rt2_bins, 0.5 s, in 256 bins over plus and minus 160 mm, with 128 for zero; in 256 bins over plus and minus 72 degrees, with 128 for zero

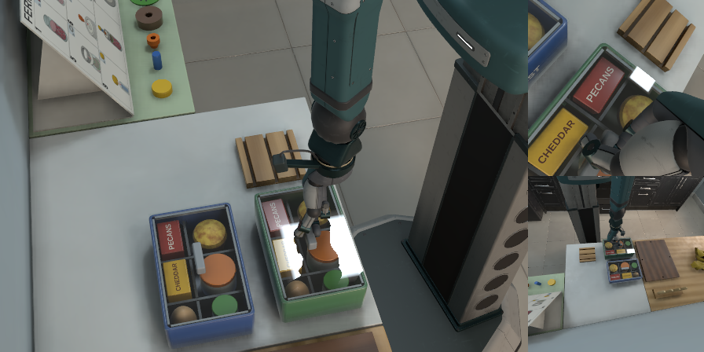R 387 154 75, 19 59 -79, -21 -76 -61, 0, tips 47 48 115, 20 39 113, 6 37 69. Camera 725 746 1076, -24 -57 -78, -93 38 0

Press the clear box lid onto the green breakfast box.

0 128 128 128 128 128 128 255 148 125 124 128 130 131 128 128 128
